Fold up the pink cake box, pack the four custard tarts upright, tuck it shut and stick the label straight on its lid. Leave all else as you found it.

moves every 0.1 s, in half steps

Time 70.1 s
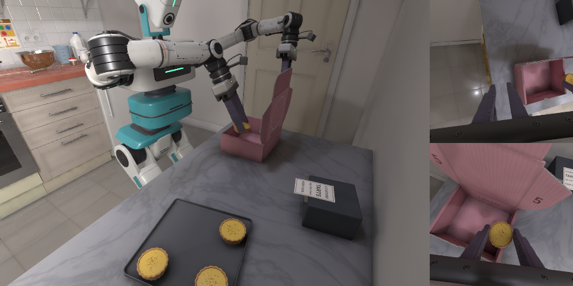C530 R530580424542590487470500404056e447515377 L576564476494596474448474418026e547511560

R551504612
R548504602
R540502587500500500500
R528500561
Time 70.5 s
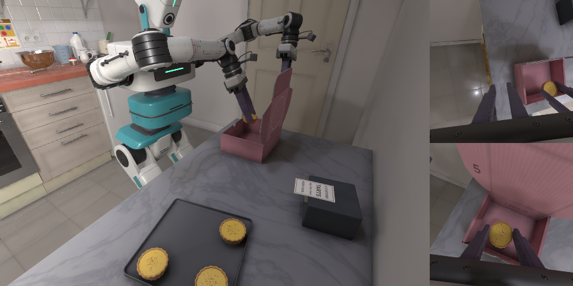C530 R540581445540591487470500405056e465515393 L576565476494596474448474418026e547511560

R517500537502500500500
R508500515
hold
hold
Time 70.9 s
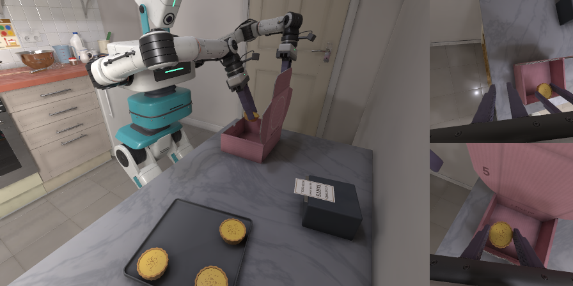C530 R541581448540591488470500405056e468515397 L576565476494596474448474418026e547511560

hold
hold
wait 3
R500510500
R500524500
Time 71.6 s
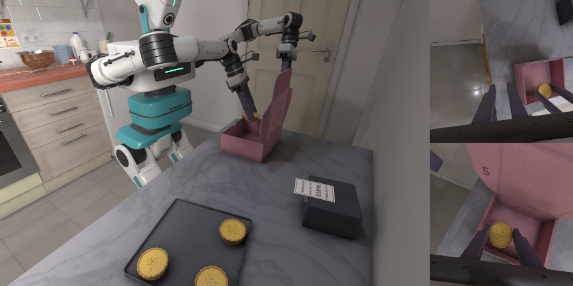C530 R541582448540591488470500405056e468515397 L576565476494596473448474418026e547511560

R500546500e506514501
R500562500
R500566500
R500562502
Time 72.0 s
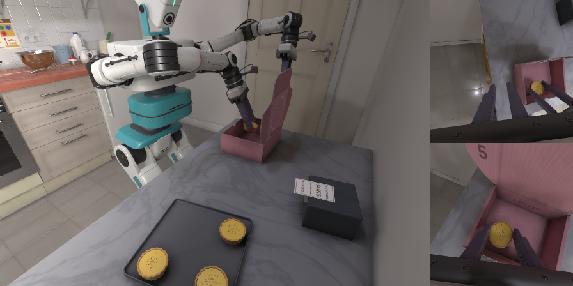C530 R541594448540591488470500405056e469520397 L576565476494596473448474418026e547511560

R500546502
R500532500
R500522500
R500514500
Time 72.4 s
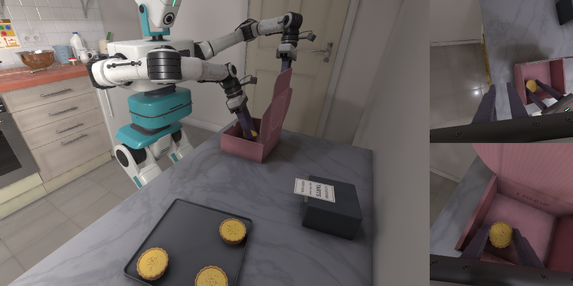C530 R541602448540591488470501405056e471525397 L576565476494596474448474418026e547511560

R500506500
hold
hold
R500500500500500500509
